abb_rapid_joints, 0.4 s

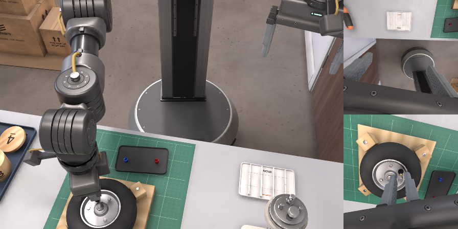R joints 73 -5 -2 20 9 -93 -108, 750 -210 900, 0 0 -100, -97 -24 0, 16. L joints 131 8 -135 74 -66 49 -52, 606 182 1136, 0 0 -100, -38 -93 0, 110. Torso joints 718. Camera 1071 -41 1554, -62 -1 -78, -1 100 -1
T_ROB_R: MoveAbsJ [73.0,-4.9,-1.8,20.0,9.0,-92.9,-107.5], vmax, fine, tool0;
T_ROB_R: g_MoveTo 16.2;
T_ROB_L: MoveAbsJ [130.9,7.7,-135.1,73.6,-65.9,49.2,-52.3], vmax, fine, tool0;
T_ROB_L: g_MoveTo 110.0;
Set_torso [717.9];

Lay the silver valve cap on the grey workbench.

T_ROB_R: MoveAbsJ [75.1,-5.7,-2.0,15.7,15.5,-90.8,-63.4], vmax, fine, tool0;
T_ROB_L: MoveAbsJ [131.0,7.7,-135.1,73.5,-66.0,49.3,-52.3], vmax, fine, tool0;
